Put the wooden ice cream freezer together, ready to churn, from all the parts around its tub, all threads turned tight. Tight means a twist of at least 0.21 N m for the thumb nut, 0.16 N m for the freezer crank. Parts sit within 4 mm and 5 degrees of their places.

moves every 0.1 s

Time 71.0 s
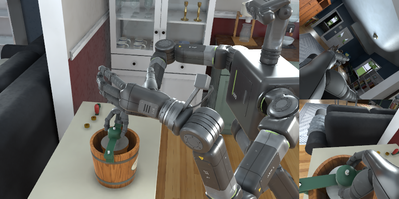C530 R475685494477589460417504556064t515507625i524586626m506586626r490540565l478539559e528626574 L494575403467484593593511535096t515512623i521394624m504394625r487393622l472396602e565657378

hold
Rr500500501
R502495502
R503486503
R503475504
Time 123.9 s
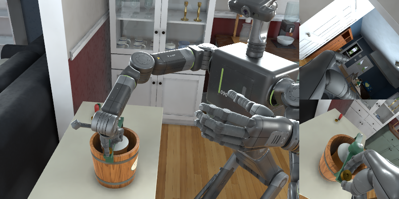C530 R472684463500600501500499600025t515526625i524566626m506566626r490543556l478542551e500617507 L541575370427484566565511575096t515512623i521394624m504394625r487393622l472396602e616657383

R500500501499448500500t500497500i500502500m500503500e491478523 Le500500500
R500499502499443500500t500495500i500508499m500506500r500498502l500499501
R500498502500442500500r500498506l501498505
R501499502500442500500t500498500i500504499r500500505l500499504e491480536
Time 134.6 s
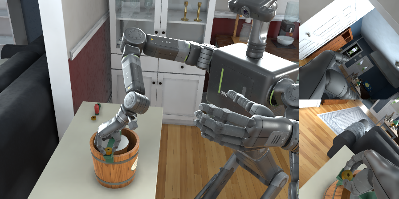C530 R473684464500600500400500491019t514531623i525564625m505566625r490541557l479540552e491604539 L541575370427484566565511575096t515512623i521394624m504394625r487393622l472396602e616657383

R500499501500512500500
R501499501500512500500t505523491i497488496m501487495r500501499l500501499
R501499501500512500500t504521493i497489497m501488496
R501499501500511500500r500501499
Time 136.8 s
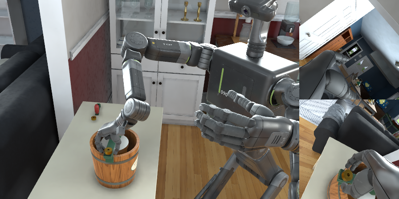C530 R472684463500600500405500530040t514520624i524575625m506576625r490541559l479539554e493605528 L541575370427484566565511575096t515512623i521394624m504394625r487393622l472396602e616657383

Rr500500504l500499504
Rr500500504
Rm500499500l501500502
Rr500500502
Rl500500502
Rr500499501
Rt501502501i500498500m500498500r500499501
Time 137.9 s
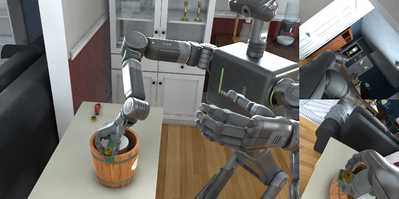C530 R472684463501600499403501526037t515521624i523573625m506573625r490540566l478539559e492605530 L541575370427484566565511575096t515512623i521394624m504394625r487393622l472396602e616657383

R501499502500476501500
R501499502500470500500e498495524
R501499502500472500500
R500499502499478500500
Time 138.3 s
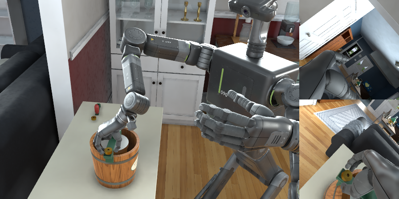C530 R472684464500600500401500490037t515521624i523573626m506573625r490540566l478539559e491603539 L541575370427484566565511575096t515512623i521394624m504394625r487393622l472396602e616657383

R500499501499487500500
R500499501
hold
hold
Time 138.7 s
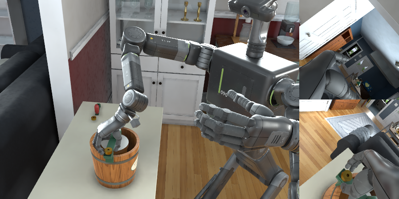C530 R472684464500600500402500478037t515521624i523573626m506573625r490540566l478539559e491603542 L541575370427484566565511575096t515512623i521394624m504394625r487393622l472396602e616657383

R501499501500501500500t500504500i500494500m500494500
Rt500510500i500488500m500489500
Rt500511500i500488500m500489500
Rt500507500i500498499m500499499
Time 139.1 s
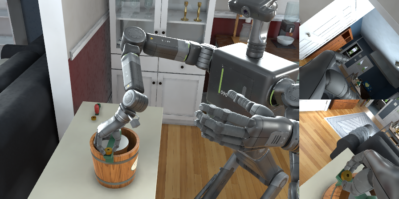C530 R472684464500600500402500479023t515527624i524565626m506566626r490540566l478539559e491603542 L541575370427484566565511575096t515512623i521394624m504394625r487393622l472396602e616657383

R502500501500501500500t501506498i499496498m500496497
Rt502519493i498490496m499490495r500500497l501501498
Rt504529488i498482494m499484493
Rm499484493r500500497l501501497
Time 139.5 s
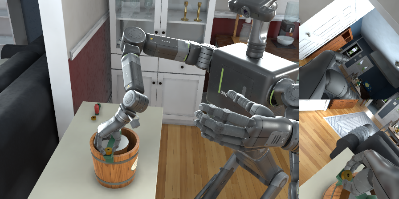C530 R472684464500600500402500480021t514530623i524565625m506565625r490540563l479540558e491604541 L541575370427484566565511575096t515512623i521394624m504394625r487393622l472396602e616657383

Rt504529488i497481494m500483493r500500497
R501499501500501500500l500500498
R501499501500505500500r500500497l500500498
R501499500500509500500
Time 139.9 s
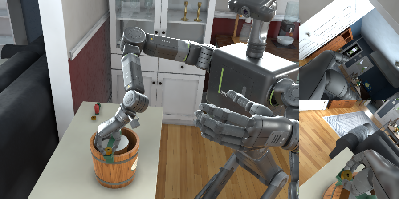C530 R472684464500600500402500482020t514530624i524565626m507565625r491540560l479540555e491604541 L541575370427484566565511575096t515512623i521394624m504394625r487393622l472396602e616657383

R501499500500511500500r500501497l500501498e501499488
R501499501500511500500
R501499501500512500500t507530488r499501498l500501498
R501499501500512500500
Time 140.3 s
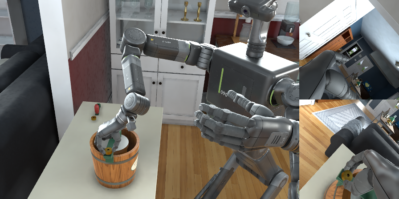C530 R472684463500600500400500498020t511530623i524564625m507565625r490541557l479541553e492604537 L541575370427484566565511575096t515512623i521394624m504394625r487393622l472396602e616657383

R501499501500512500500
R501499501500512500500t510530488r500501499l500501499
R501499501500512499500
R501499502500512499500
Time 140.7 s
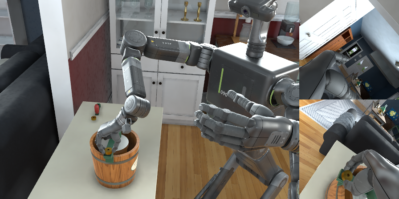C530 R472684463500600500401500514020t511530623i524564625m507566625r490542556l478542551e492605533 L541575370427484566565511575096t515512623i521394624m504394625r487393622l472396602e616657383

R501499502500512500500e502500489
R501499501500512500500
R501499501500512500500t511530487m498482492r500501499
R501499501500511500500
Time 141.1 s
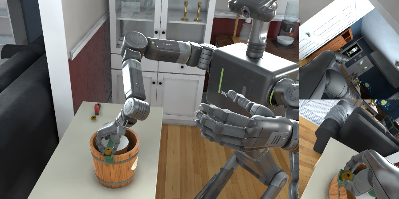C530 R472684463500600500405500530020t511530623i524564625m507566625r490542556l478542551e493605529 L541575370427484566565511575096t515512623i521394624m504394625r487393622l472396602e616657383

R502499502500508500500
Rt513530487
hold
hold
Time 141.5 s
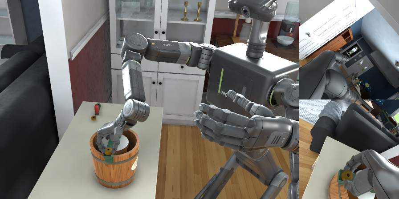C530 R472684463500600500407500536020t512530623i525564626m507566625r490543555l478542551e493606527 L541575370427484566565511575096t515512623i521394624m504394625r487393622l472396602e616657383

R501499501500503499500
R501499501500506499500
R501499501500508500500
R501499501500510500500t514530487i496482493
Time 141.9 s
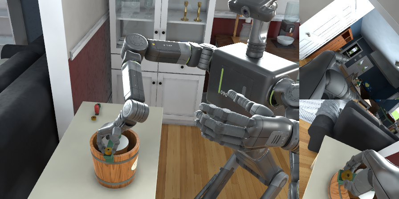C530 R472684463500600500409500541020t512530623i525564626m507565625r490543555l478542551e493606526 L541575370427484566565511575096t515512623i521394624m504394625r487393622l472396602e616657383

R501499501500509500500
R501499501500508500500
hold
hold
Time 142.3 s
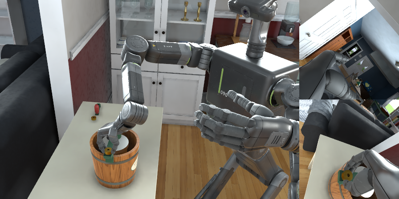C530 R472684463499600500413499549020t513529623i524564625m507566625r490543555l478542551e494607524 L541575370427484566565511575096t515512623i521394624m504394625r487393622l472396602e616657383

Rt511524491i497486495m499486494
Rt495506498i500497499m500496498
Rt491497500i501502500m500501500
R501499503i501503500m500501500
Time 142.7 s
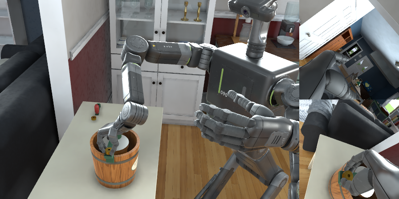C530 R472684463500600500413500550020t519530623i524564625m506567625r490543555l478542551e494607524 L541575370427484566565511575096t515512623i521394624m504394625r487393622l472396602e616657383

Rt493497500i500503500m500502500
Rt497498500i500503500m500502500
Rt499495500i500506500m500505500r500499501l500499501
Rt501491500i500508500m500507500r500499502l500500503
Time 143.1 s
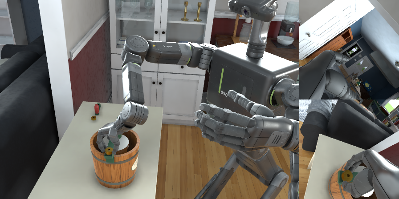C530 R473684463500600500414500550029t513525623i524568625m506570625r490543556l478542551e494607524 L541575370427484566565511575096t515512623i521394624m504394625r487393622l472396602e616657383

Rt502493501m500505500r500499505l500499504
Rt502497501m500502500r500499504l501498506
Rr500499507
Rl500500502
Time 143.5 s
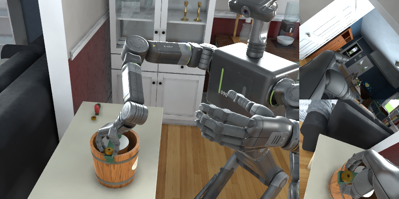C530 R472685463500600500414500550041t515519624i524575625m506575625r490541562l479540557e494607524 L541575370427484566565511575096t515512623i521394624m504394625r487393622l472396602e616657383

Rr500499504l500500502
hold
hold
R500490501l501499501
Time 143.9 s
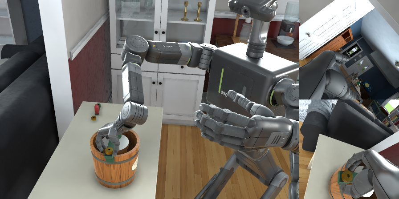C530 R472684463500600501414500550040t515519624i524575625m506575625r490540566l478540559e494607524 L541575370427484566565511575096t515512623i521394624m504394625r487393622l472396602e616657383

R500479501e502486503
R500466502e503479505
R501458502e504476507
R501454502
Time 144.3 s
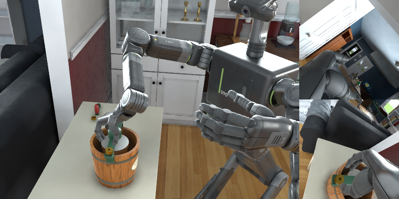C530 R472670463500600500414500550040t515519624i524575625m506575625r490540566l479539560e495600526 L541575370427484566565511575096t515512623i521394624m504394625r487393622l472396602e616657383

R501454501
R500461502
R500472502
R500485501
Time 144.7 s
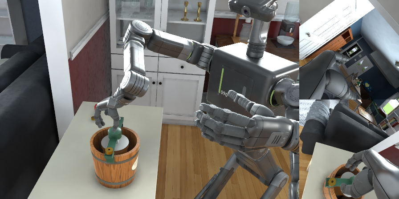C530 R472656464500600500414500550040t515519624i524575625m506575625r490540566l479539560e496593528 L541575370427484566565511575096t515512623i521394624m504394625r487393622l472396602e616657383

hold
R500499501
hold
hold
B498497500
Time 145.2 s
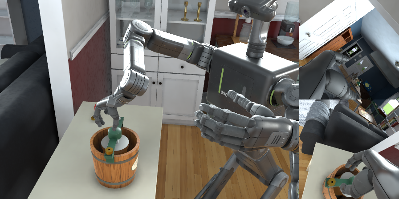C530 R472656463500600501414500550040t515519624i524575625m506575625r490540566l479539560e496593528 L541575370427484566565511575096t515512623i521394624m504394625r487393622l472396602e616657383

B493488500
R501499503499500500500 B486475500
B479463501
B474455501
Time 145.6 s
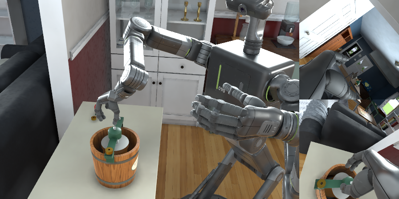C530 R472656476500600500413500550040t515519624i524575625m506575625r490540566l479539560e495592540 L541575383427484566565511575096t515512623i521394624m504394625r487393622l472396602e616656394

B471450500
B471449500
B473452501
B478461501
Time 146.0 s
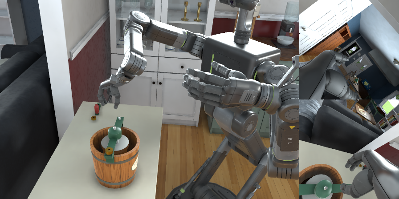C530 R470656503500600499413500550040t515519624i524575625m506575625r490540566l479539560e494593564 L539574410426484566565511575096t515512623i521394624m504394625r487393622l472396602e614657419

B484471500
B491483500
hold
hold
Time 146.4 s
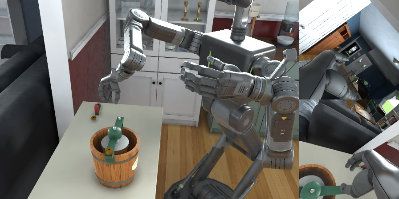C530 R469656509500600500413500550040t515519624i524575625m506575625r490540566l479539560e493593573 L539574417426484566565511575096t515512623i521394624m504394625r487393622l472396602e614657429

hold
hold
hold
hold
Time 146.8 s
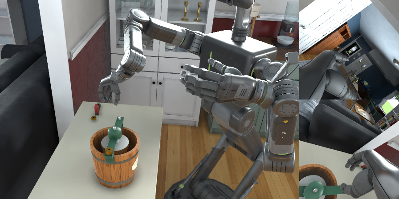C530 R469656508500600500413500550040t515519624i524575625m506575625r490540566l479539560e493593573 L539575415426484566565511575096t515512623i521394624m504394625r487393622l472396602e614657428

hold
hold
hold
R500499501 L500499501
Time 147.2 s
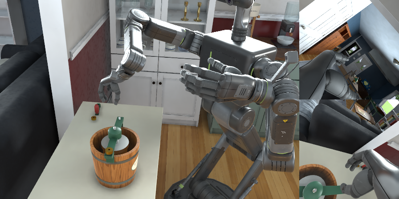C530 R469656508500600500413500550040t515519624i524575625m506575625r490540566l479539560e493593573 L539575415426484566565511575096t515512623i521394624m504394625r487393622l472396602e614657428

Re495513502
Re492522504
Re492525503
Re494522501
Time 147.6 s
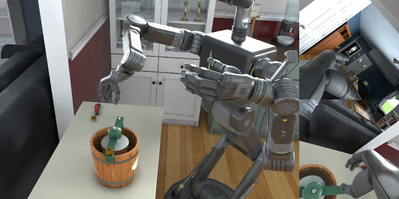C530 R469656509500600500413500550040t515519624i524575625m506575625r490540566l479539560e491599575 L538575416426484566565511575096t515512623i521394624m504394625r487393622l472396602e614656428

hold
Re498509500
hold
hold
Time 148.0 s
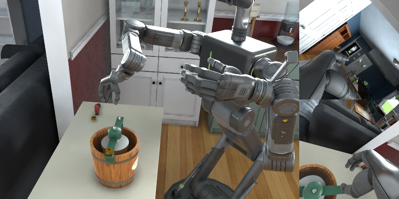C530 R469656508500600500413500550040t515519624i524575625m506575625r490540566l479539560e490604575 L539575416426484566565511575096t515512623i521394624m504394625r487393622l472396602e614657428

hold
R494505510500497500500t500497500i499503500m500503500e499497508
R488513519500494500500e498494521
R480520529500491500500m500502500e496499534
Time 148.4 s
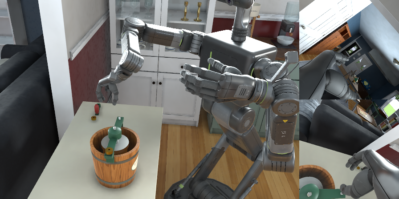C530 R466660513500600500411500545045t515517624i523577625m506577625r490540566l479539560e489603579 L539575415426484566565511575096t515512623i521394624m504394625r487393622l472396602e614657428

R475526536499488500500e495507542
R471529540499486500500e496515548
R471529540500486500500e498520548
R473529540500486500500
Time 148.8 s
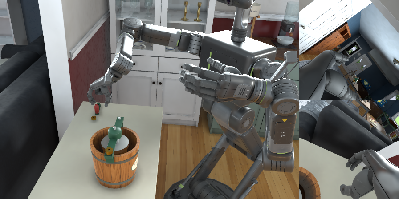C530 R454671528500600500404500527046t515516624i523577625m506577625r490540566l479539560e487608597 L538574416426484566565511575096t515512623i521394624m504394625r487393622l472396602e613657428

R474528540500486501500
R477531542500486500500
R479530544500486500500
R483529545500487500500
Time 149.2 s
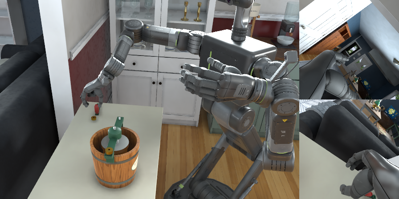C530 R444684545501600500400501508046t515516624i523577625m506577625r490540566l479539560e489615615 L538575416426484566565511575096t515512623i521394624m504394625r487393622l472396602e614657428

R486529545500487501500e515510540
R489530547499486501500e518509540
R492529547499486501500
R494530548500486500500
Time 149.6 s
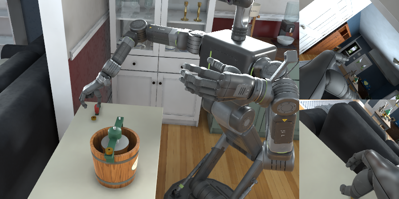C530 R439697563500600500401500488046t515516624i523577625m506577625r490540566l479539560e495619631 L538575416426484566565511575096t515512623i521394624m504394625r487393622l472396602e614656428

R494529547500487500500
R494529548500487500500
R494529548500486500500
R494529548500486500500 L502499500
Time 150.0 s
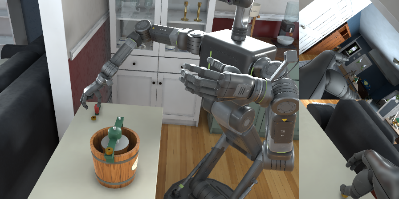C530 R435709583501600500405501469046t515516624i523577625m506577625r490540566l479539560e503623642 L538575416426484566565511575096t515512623i521394624m504394625r487393622l472396602e614656428

R494529546499487501500
R495527539500488501500
R496524531500489500500
R497522525500490500500e500509499
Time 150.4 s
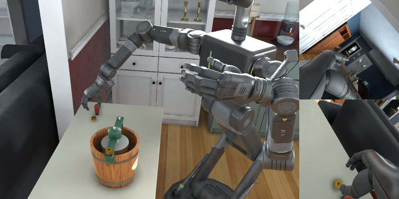C530 R433721598501600500411501454046t515516624i523577625m506577625r490540566l479539560e505625645 L538574416426484566565511575096t515512623i521394624m504394625r487393622l472396602e614656428

R498524517500491501500e499515497
R499525509500492501500
R499516503
hold
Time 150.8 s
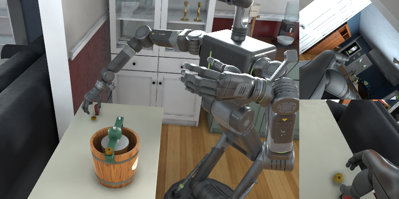C530 R432729602500600500416500446046t515516624i523577625m506577625r490540566l479539560e504631643 L538574416426484566565511575096t515512623i521394624m504394625r487393622l472396602e614656428

hold
hold
hold
hold
R502498498
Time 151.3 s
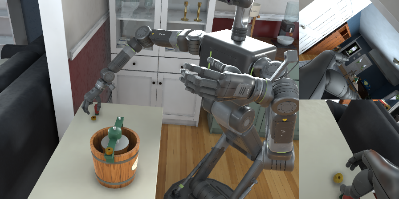C530 R432729601500600500416500446046t515516624i523577625m506577625r490540566l479539560e504631643 L538574416426484566565511575096t515512623i521394624m504394625r487393622l472396602e614656428

hold
hold
hold
R502506500
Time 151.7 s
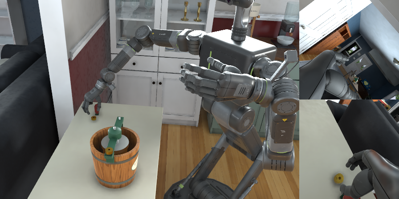C530 R432729601500600500416500446046t515516624i523577625m506577625r490540566l479539560e504630643 L538574416426484566565511575096t515512623i521394624m504394625r487393622l472396602e614656428

R502514499501499500500
R502520499
R501521500
R501519500
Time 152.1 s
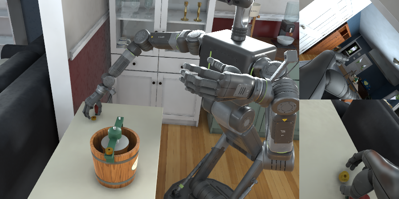C530 R433737601500600500416500446046t515516624i523577625m506577625r490540566l479539560e503635641 L538575416426484566565511575096t515512623i521394624m504394625r487393622l472396602e614656428

R501513500
R501506500
hold
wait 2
Rt500506500i500495500m500494500
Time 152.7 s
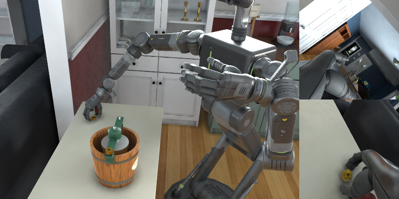C530 R433740601500600500416500446046t515516624i523577625m506577625r490540566l479539560e503639640 L538574416426484566565511575096t515512623i521394624m504394625r487393622l472396602e614656428

Rt500512500i500489500m500489500
Rt500512500i500489500m500488500
Rt500504500i500495500m500499500
Rt501504499m500498499r500501499l500500499
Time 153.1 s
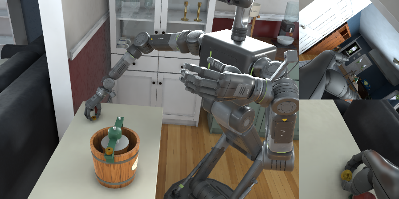C530 R433740601500600500416500446025t515527625i523567625m506567626r490540566l479539560e503639640 L538574416426484566565511575096t515512623i521394624m504394625r487393622l472396602e614656428

Rt501508498i500498499m500496498r500500497l500500497
Rt501506498
Rt500504499m500497499r500500497l501500497
Rt500504499r500500497
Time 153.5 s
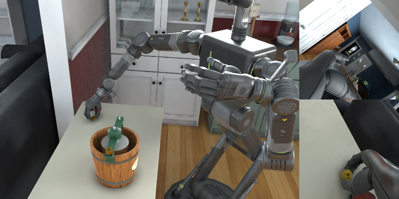C530 R433740601500600500416500446023t515528624i524567625m506566625r490540563l479539557e503639640 L538574416426484566565511575096t515512623i521394624m504394625r487393622l472396602e614656428

Rt500505499r500500497l501501498
Rt500506498i500497499m500496499r500500497l500500498
Rr500500497l500500498
Rt500507499l500500498
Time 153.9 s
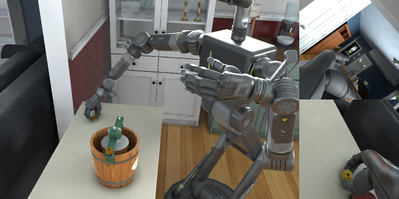C530 R433740601500600500416500446023t515528624i524567625m506566625r491540559l479539554e503639640 L538574416426484566565511575096t515512623i521394624m504394625r487393622l472396602e614656428

Ri499497500r499501498l500501498
hold
hold
Rt500508498i500495499m500495499r500501499l500501499
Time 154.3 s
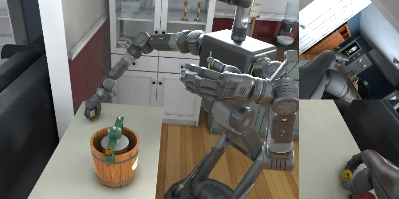C530 R433740601500600500416500446023t515528624i523567625m507566625r490540557l479540552e503639640 L538574416426484566565511575096t515512623i521394624m504394625r487393622l472396602e614656428

hold
hold
Ri499496499r500502499l500501499
hold
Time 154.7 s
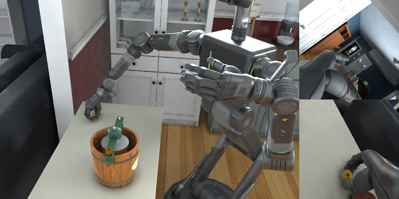C530 R433740601500600500416500446022t515528624i524566625m507566625r490542556l478541551e503639640 L538574416426484566565511575096t515512623i521394624m504394625r487393622l472396602e614656428

hold
R500487499
R501475499500499500500
R501466499500491500500
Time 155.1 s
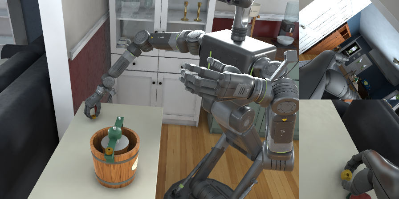C530 R432736601500600500416500445022t515528624i524566625m507566625r490543556l478542551e503635641 L538575416426484566565511575096t515512623i521394624m504394625r487393622l472396602e614656428

R503463497500481500500t500509498
R507464489500473500500t500510497i499495499m499495498
R513469477500469500500
R516474470500467499500
